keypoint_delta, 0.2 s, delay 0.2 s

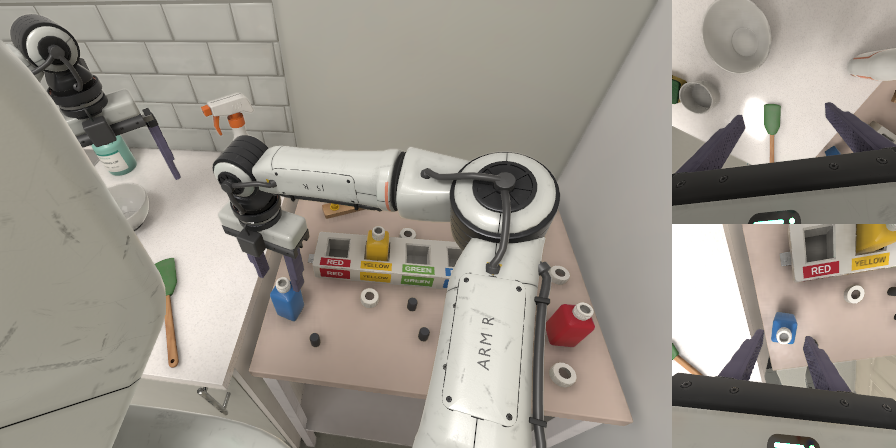R -133 548 353, 0 100 0, 91 0 -42, 64. L -397 440 491, 0 100 0, 84 0 55, 128. Base. Camera 1538, -4 76 65, 100 6 0

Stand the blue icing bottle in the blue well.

R500511500499500500500501500 L500500500 B500500500
